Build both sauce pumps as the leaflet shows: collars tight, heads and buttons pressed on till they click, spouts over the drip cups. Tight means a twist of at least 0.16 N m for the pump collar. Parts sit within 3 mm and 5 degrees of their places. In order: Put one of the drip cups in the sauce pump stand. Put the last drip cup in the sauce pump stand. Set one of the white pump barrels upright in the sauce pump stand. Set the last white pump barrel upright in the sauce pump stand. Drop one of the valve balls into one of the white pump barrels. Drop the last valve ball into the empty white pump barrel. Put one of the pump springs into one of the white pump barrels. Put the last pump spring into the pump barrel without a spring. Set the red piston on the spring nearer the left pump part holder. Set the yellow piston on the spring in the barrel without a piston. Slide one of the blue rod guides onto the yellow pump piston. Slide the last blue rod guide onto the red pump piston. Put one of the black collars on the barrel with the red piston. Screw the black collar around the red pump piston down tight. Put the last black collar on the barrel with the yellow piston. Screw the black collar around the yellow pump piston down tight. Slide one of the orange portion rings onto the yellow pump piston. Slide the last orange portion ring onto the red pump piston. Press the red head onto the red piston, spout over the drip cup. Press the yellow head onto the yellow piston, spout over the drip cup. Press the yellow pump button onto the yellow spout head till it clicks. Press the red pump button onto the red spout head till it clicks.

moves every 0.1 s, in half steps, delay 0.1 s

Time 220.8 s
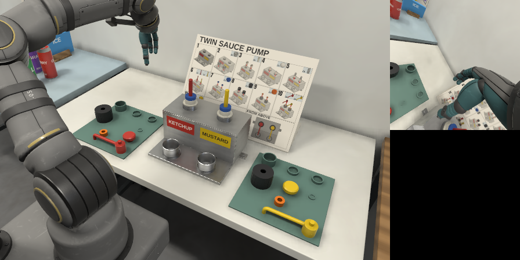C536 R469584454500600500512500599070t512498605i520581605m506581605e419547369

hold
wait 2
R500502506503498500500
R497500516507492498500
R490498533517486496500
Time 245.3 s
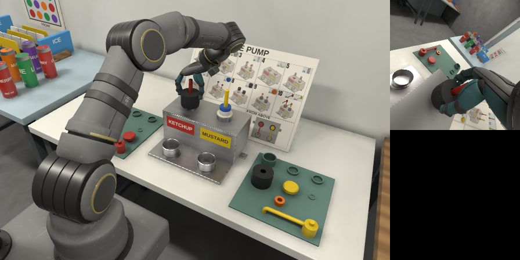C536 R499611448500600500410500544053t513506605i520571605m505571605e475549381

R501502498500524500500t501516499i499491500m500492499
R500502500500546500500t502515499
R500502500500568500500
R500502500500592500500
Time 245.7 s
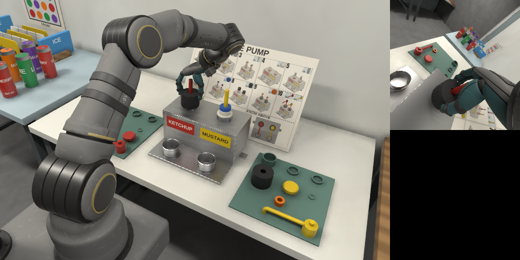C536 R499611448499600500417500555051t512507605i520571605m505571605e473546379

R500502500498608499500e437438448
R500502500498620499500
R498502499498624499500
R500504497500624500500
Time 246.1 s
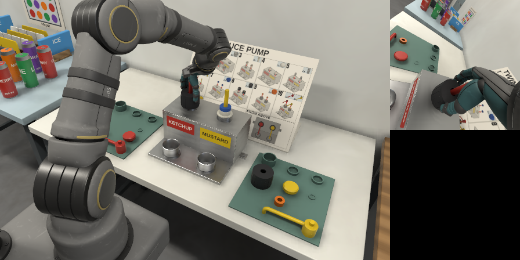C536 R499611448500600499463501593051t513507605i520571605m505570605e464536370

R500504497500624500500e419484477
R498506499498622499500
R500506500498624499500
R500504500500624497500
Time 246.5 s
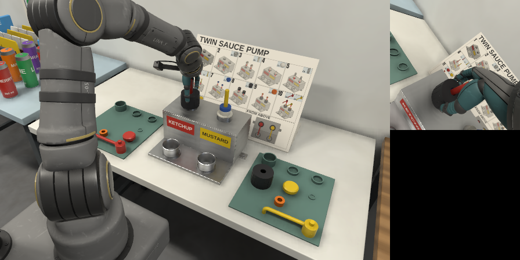C536 R499612447498600500536501593051t513507605i520571606m505571605e451532365

R499502502500620497500e346618573
R497502503498596496500
R497502503498570496500
R499502502497550497500
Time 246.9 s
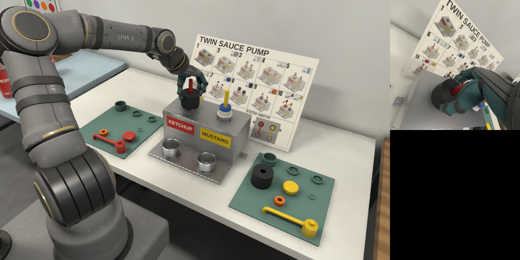C536 R499612447499600501588501548051t513507605i520571606m505571605e426548376

R499502502498542499500
R500502500498540499500
R500502500500546500500
R499502502499568502500
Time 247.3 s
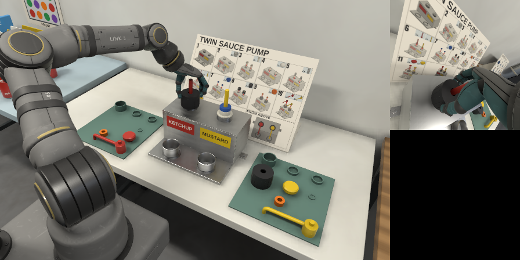C536 R499612447500600501598500521051t512507605i520571606m505571605e422557381

R500502503499596502500
R499504502499616502500
R500504500500616500500
R500504500498582499500
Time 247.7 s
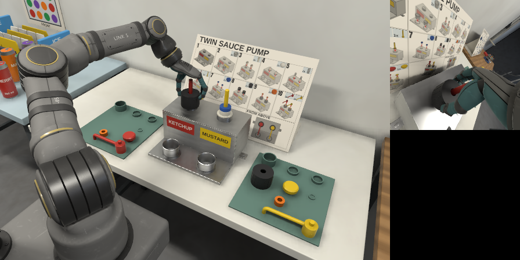C536 R499612448500600501596500471051t511507605i520571606m505571605e427567389

R500502500
R500502500499512502500t504515499i499491499
hold
hold
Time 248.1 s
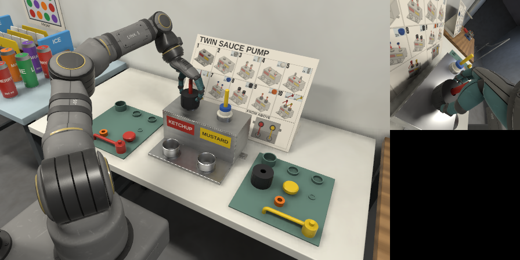C536 R499612447501600500579499439051t512507605i520571606m505571605e436572394

Rt502512499i499493499m500494499
Rt500504500i500498500m500498500
R502502501500498500500t500499500i500501500m500501500
R500502500500492500500t500499500i500501500m500501500
R500502500500468500500t500498500i500502500m500502500e465496488
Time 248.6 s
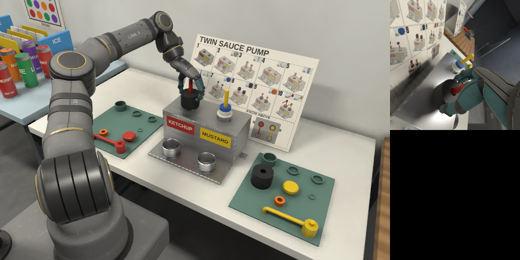C536 R499612447500600500580500439054t512505605i520572605m505572605e437572394

R500502500500440500500t500498500i500502500m500502500
R500502500500408500500t500497500i500503500m500503500
R500500500500388500500m500503500
R501502498500376500500e447416433
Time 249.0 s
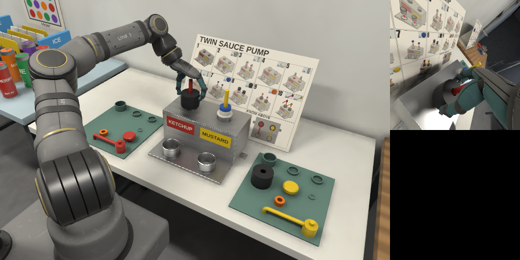C536 R499612448500600500596500473059t512503605i520575605m505575605e428569390

R501502498500372500500i500501500
R503504497501372498500
R503506497500372500500
R501508496500372500500
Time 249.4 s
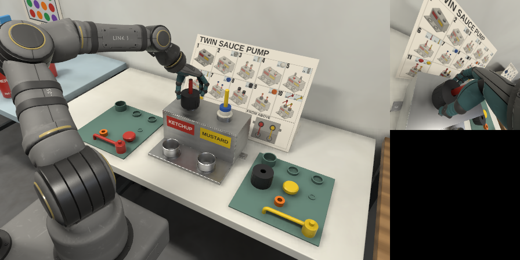C536 R499612448499600500588501547062t512502605i520576605m505577605e424552378

R501504498502372501500
R500496500503372500500e653436442
R500488503504372501500
R500490503504372501500
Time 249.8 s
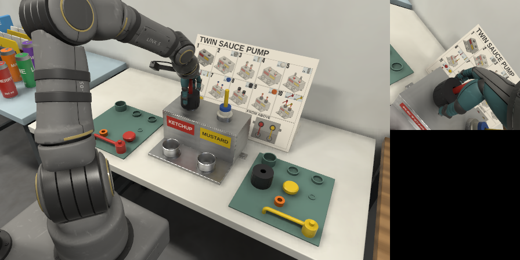C536 R499613447500600498531502595062t512502605i520576605m505577605e449533366

R502494504503370503500
R503498503503370503500
R502502501500370503500
R501502498500372503500e567574566
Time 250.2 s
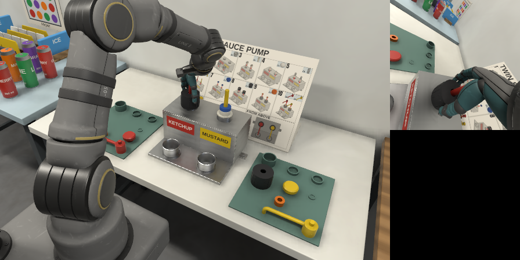C536 R499612448501600500456501590062t512502605i520576605m505577605e464535369

R503504497500378503500
R501504496500414503500
hold
hold
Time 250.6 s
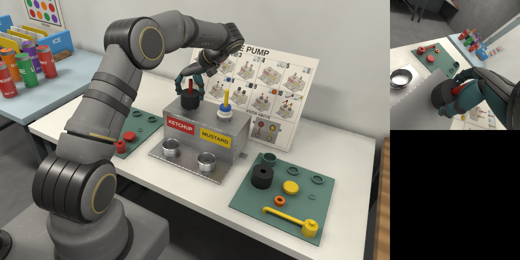C536 R499612448500600500411500545062t512502605i520576605m505577605e474548380

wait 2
R502502501t500502500i500497500m500497500
Rt500504500i500494500m500495500
Rt500504500
R500500500499502502500t500504500i500495500m500495500
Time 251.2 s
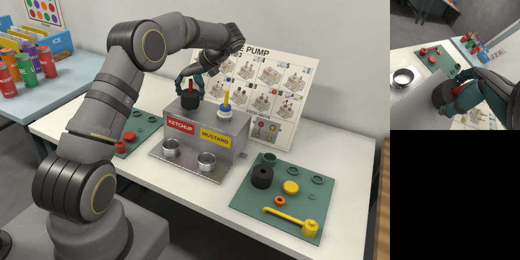C536 R499612448500600500410500543057t512504605i520573605m505574605e475549380

Rt500501500i500499500m500495500
R501502498500502500500t500502500i500498500m500499500
R501502498500502500500t501509500i500496500m500497499
R501502498500504500500t501515499i499493500m500494499
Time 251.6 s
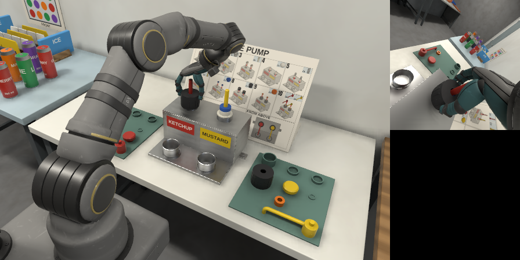C536 R499612448499600500410500544054t512505605i520572605m505571606e475549380

R502502501500512500500t501515499i499492500m500493499
R500502500500524500500t501516499i499491500m500491499
R500500500500546500500
R500502500500566500500
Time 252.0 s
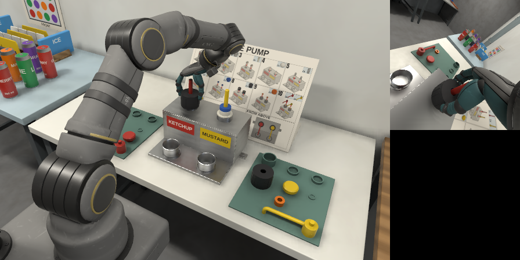C536 R499612448500600500413500550052t513507605i520571605m505571605e474548379

R500502500500592500500i499491499
R500502500500610500500e438438449
R501502498500620500500
R501502498498622499500
